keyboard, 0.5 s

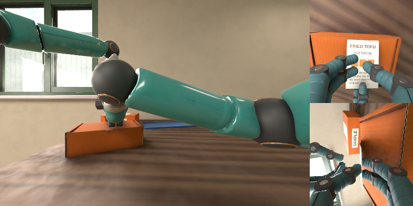R -143 45 377, -34 34 88, 13 94 -31, 0, tips 0 -7 145, 12 7 147, -12 6 146. L -178 12 441, 4 100 4, 93 -5 37, 7, tips 0 11 144, 12 -13 146, -12 -13 146. Base. Head 0 0. Camera 158, 0 0 100, 100 0 0

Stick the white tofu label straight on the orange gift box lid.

L> d7 f5 k1 j2 thumb 0 7 3 index 0 -3 2 middle 0 -3 2
